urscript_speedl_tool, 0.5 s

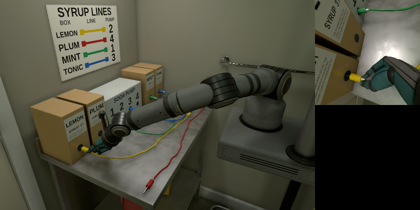R -252 488 618, -90 44 -7, 31 73 61, 0, tips 11 33 104, 13 48 105, 6 36 58. Base. Camera 539, 0 43 90, 100 0 0

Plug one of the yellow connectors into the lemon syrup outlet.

speedl(in_tool([0.018, 0.000, 0.021, 0.00, 0.00, 0.00]), a=5)
rq_move(255)
set_thumb([0.001, 0.005, -0.003])
set_index([0.002, -0.007, -0.003])
set_middle([0.000, 0.001, -0.008])
set_base([0.000, 0.000, 0.000])
